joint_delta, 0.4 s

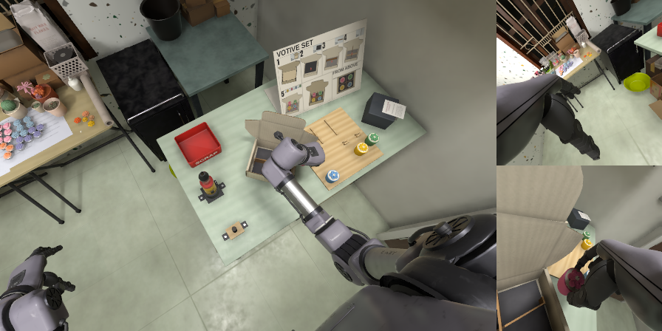R joints -4 3 93 -36 -97 103, 348 -404 135, 3 -5 -100, -24 -97 4, 27, tips 14 17 124, 23 72 126, 5 45 63, -12 42 56, -28 40 51. L joints 1 25 108 21 -71 8, 487 386 229, 0 0 -100, -100 0 0, 96, tips 15 12 123, 26 -105 124, 5 -106 125, -16 -106 122, -40 -102 103. Torso joints 643. Base. Camera 205 -34 930, 29 -22 -93, -60 -80 0

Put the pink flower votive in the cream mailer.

R659412309433487550485t503519497i499483496m500500500r500499500l500500500 L500501500502500500500
